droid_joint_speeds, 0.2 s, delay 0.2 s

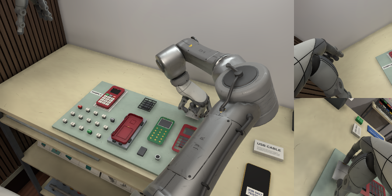R joints 103 49 -105 72 -88 102 -44, 665 -277 33, 0 0 -100, -17 -99 0, 26, tips 15 22 122, 17 80 123, 7 48 70, -11 45 62. L joints 87 68 -34 113 83 -108 60, 596 262 323, 0 0 -100, -100 0 0, 104, tips 9 10 133, 25 -112 135, 7 -113 135, -11 -113 131. Torso joints 554. Camera 25 -299 628, 73 23 -65, 32 -95 2

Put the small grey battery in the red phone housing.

[0.08, 0.06, 0.03, 0.24, -0.07, -0.05, -0.09, 0.90, 0.000, 0.000, 0.000, 0.000, 0.000, 0.000, 0.000, 0.000, 0.000, 0.000, 0.000, 0.000, 0.00, 0.00, 0.00, -0.01, 0.00, 0.00, 0.00, 0.00, 0.000, 0.000, 0.000, 0.000, 0.000, 0.000, 0.000, 0.000, 0.000, 0.000, 0.000, 0.000, 0.000]
